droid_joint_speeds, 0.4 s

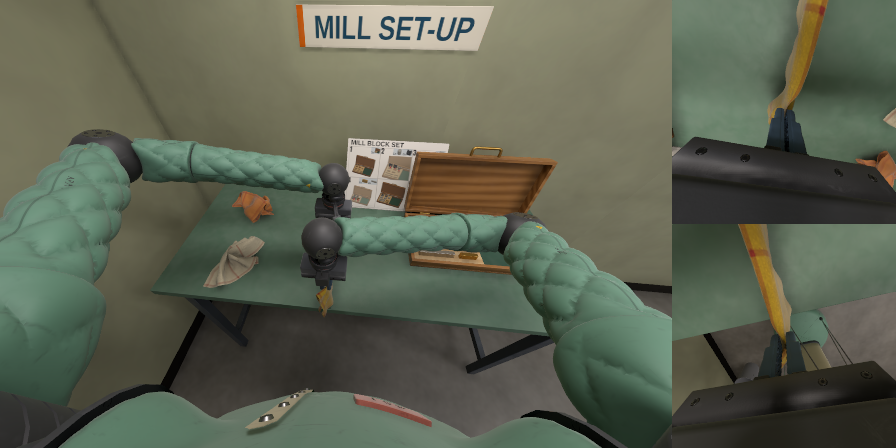R joints 63 25 -87 132 65 -100 107, 441 50 1006, 0 0 -100, -5 -100 0, 8. L joints 85 34 -102 115 -101 78 80, 650 40 1006, 0 0 -100, 5 100 0, 2. Torso joints 829. Base. Head 3 47. Camera 145 6 1587, 67 4 -74, 5 -100 0

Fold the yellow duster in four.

[-0.09, 0.21, -0.02, 0.08, -0.14, 0.19, -0.13, 0.95, -0.02, -0.18, -0.07, -0.10, -0.05, 0.08, 0.10, 1.00, -0.001, 0.000, -0.001, -0.002, 0.00, 0.00]
